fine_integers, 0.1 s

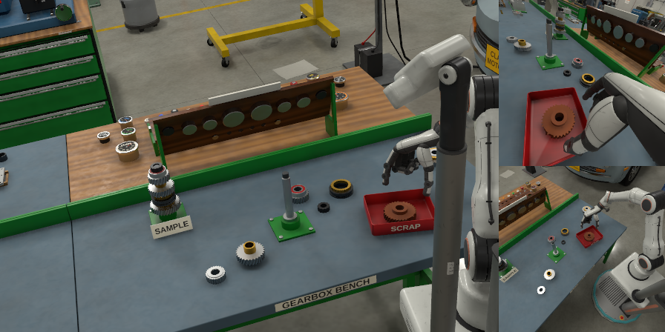R 598 47 85, -26 22 -94, 65 76 0, 77, tips 21 -1 177, 22 134 178, 9 62 105, -14 57 94, -30 56 84. Base. Camera -1033 524 1249, 85 0 -53, -8 -99 -12
59787,4750,8536,-9751,-26335,-1725,7726,2143,-86,17673,2172,13363,17819,912,6176,10514,-1388,5716,9368,-3014,5556,8428,0,0,0

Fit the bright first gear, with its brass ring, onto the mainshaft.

64081,1577,8922,-11161,-25909,-1970,7726,2153,-88,17677,2179,13370,17815,913,6222,10454,-1398,5719,9425,-2991,5556,8392,7,11,3
